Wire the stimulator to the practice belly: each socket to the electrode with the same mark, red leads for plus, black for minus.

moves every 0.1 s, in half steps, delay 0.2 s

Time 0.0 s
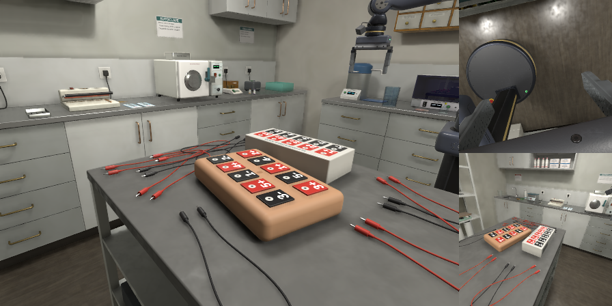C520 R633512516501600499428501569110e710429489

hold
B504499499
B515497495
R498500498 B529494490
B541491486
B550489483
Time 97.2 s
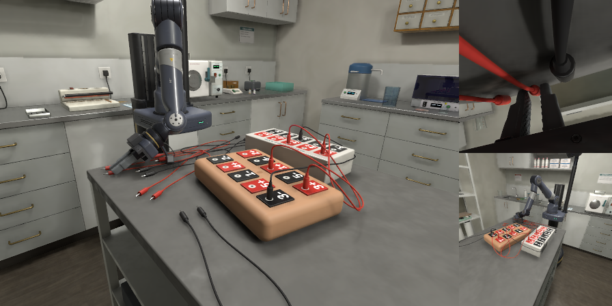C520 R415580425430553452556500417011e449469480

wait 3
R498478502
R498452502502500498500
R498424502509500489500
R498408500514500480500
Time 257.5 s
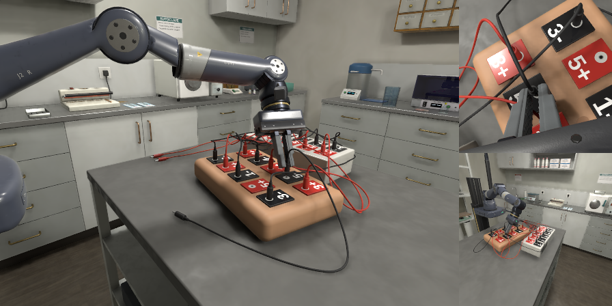C520 R532561389514585449404500474010e446492391

R498528500
R498530500
R498530500
R498524500502500502500
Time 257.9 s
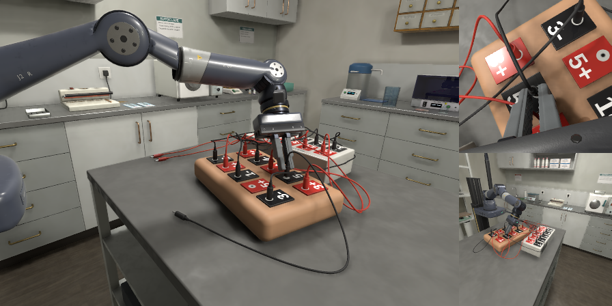C520 R532564389515584448404501474010e446494392

hold
hold
R496512500
R496502500
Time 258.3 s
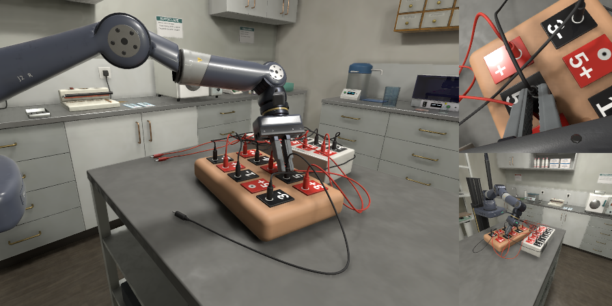C520 R532564389515584447403501474010e446494392

R496498500
R496496500
R496494500
hold
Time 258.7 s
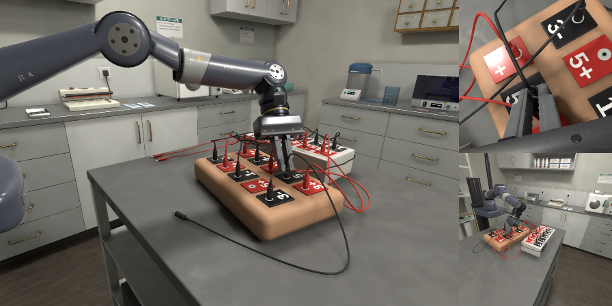C520 R532564389514584448404500474010e446493391

hold
R496494500500500500518
hold
hold
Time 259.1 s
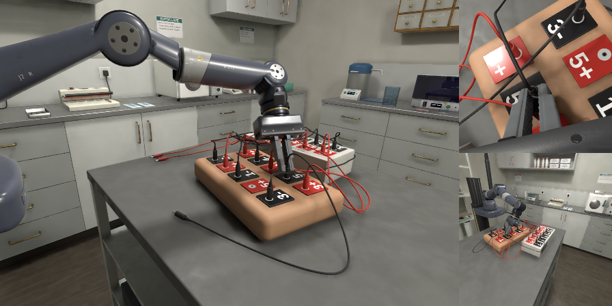C520 R532564389514584448404500473011e446493391

hold
hold
hold
R498490504
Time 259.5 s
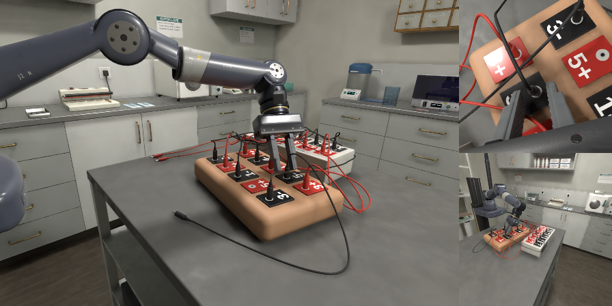C520 R532563389514584448404500473028e446492391

R495474514
R492454523
R489438529
R482432518508498503500
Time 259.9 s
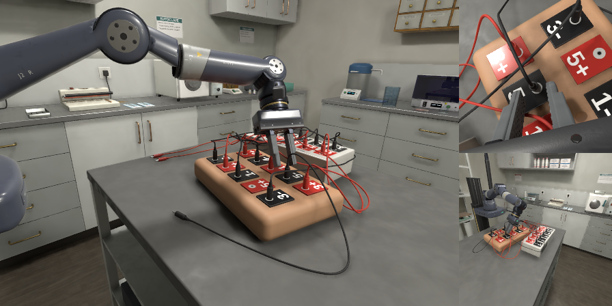C520 R531558392514584448404500473028e445491393

R468438495522494506500
R452450474529490509500
R437470460531488511500
R432486456531488511500
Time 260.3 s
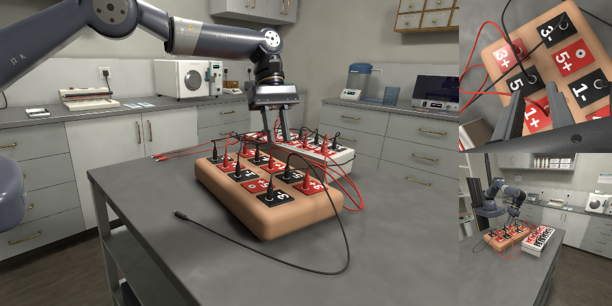C520 R525545392513591460405500469028e439474388

R430494454531490513500
R428496455531490513500
R428496455531488513500
R428496453531488515500
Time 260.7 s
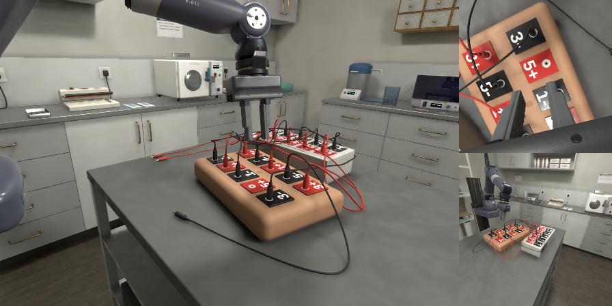C520 R508543382506599487408501460028e428455375

R430498454529490515500
R430504454529490517500
R432510456529488517500
R436524456529488517500
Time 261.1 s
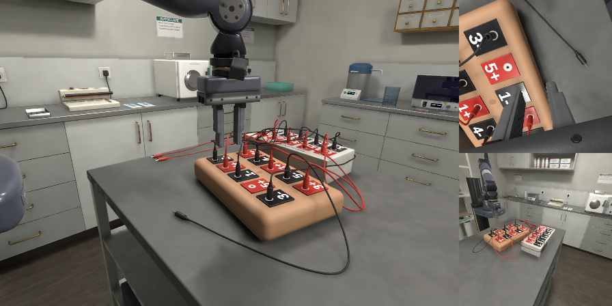C520 R494543373497600507411500454028e420446365

R443538461529488517500
R455556470528488519500
R470568479526490518500
R483574488526490520500
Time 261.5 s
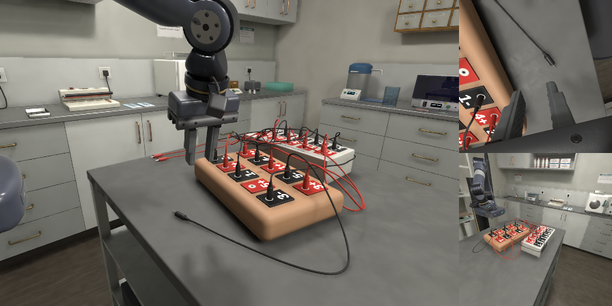C520 R482551364483595528416501446028e422448355

R493578493526488520500
R498570496526488518500
R498554498526490518500
R498534498519492516500
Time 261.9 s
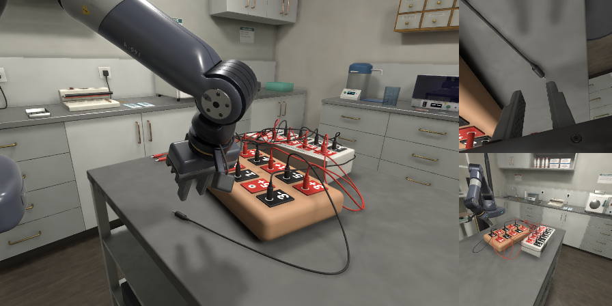C520 R480567363467583544420500440028e435463348

R498514500507496507500
hold
hold
R498498500500500500500
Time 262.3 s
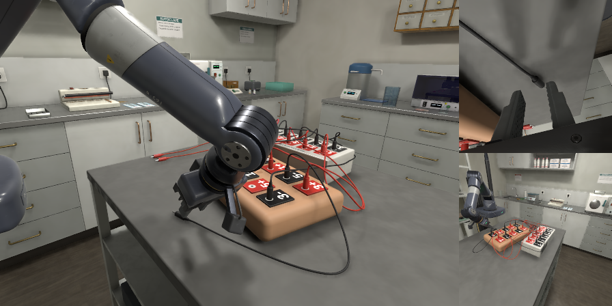C520 R480572362459577550423500437028e440472346

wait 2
R484504519
R471510536
R471516538
R475520528
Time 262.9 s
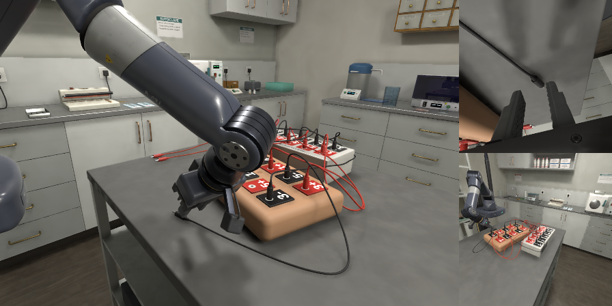C520 R478573365459577550422500437028e440470348

R482524518
R489528511
R495524506
R498516502
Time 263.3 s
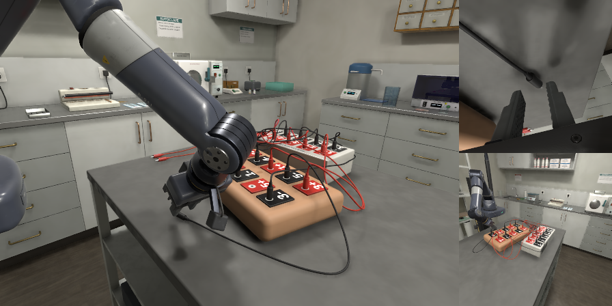C520 R473578371459577550423500437028e440471350

R500508500
hold
hold
R498502500500500500471
